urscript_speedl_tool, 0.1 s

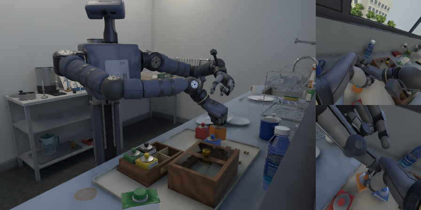R 270 322 895, 19 92 34, 87 0 -49, 5, tips 15 30 124, 16 58 125, 7 43 69, -10 40 61, -21 40 56. L 260 185 912, -58 58 -58, -71 0 71, 18, tips 15 -24 125, 15 -70 126, 6 -43 74, -10 -40 66, -21 -39 60. Base. Camera 431, 0 26 97, 100 0 0

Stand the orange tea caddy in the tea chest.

speedl(in_tool([-0.061, -0.050, -0.206, -0.18, 0.00, 0.45]), a=5) # right
rq_move(255) # right
set_thumb([0.000, 0.000, 0.000]) # right
set_index([0.000, 0.000, 0.000]) # right
set_middle([0.000, 0.000, 0.000]) # right
set_ring([0.000, 0.000, 0.000]) # right
set_little([0.000, 0.000, 0.000]) # right
speedl(in_tool([0.000, 0.000, 0.000, 0.00, 0.00, 0.00]), a=5) # left
rq_move(207) # left
set_thumb([0.000, 0.000, 0.000]) # left
set_index([0.000, 0.000, 0.000]) # left
set_middle([0.000, 0.000, 0.000]) # left
set_ring([0.000, 0.000, 0.000]) # left
set_little([0.000, 0.000, 0.000]) # left
set_base([0.000, 0.000, 0.00])
